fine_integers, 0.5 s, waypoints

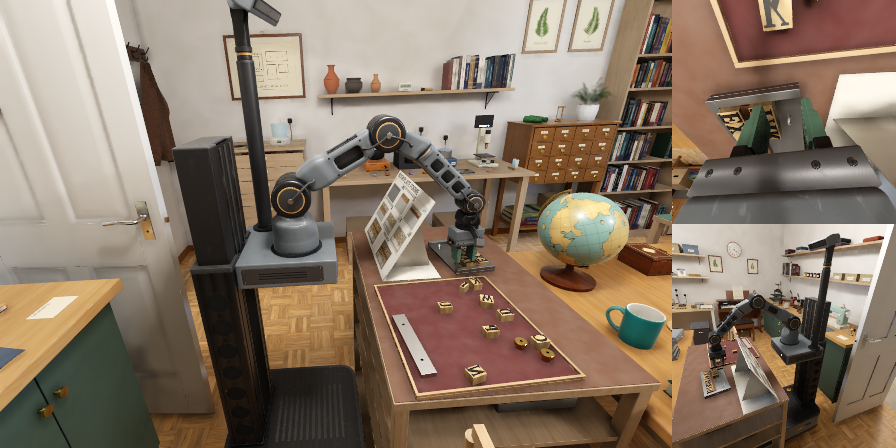R 596 7 65, 1 0 -100, -99 -14 -1, 40. Base. Camera 153 -907 574, 3 93 -38, 100 -5 -3
59585,703,6520,-23646,20641,-152,4015,0,0,0

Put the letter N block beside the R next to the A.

53747,-16602,6448,-24310,19939,-71,4015,-1,-1,3
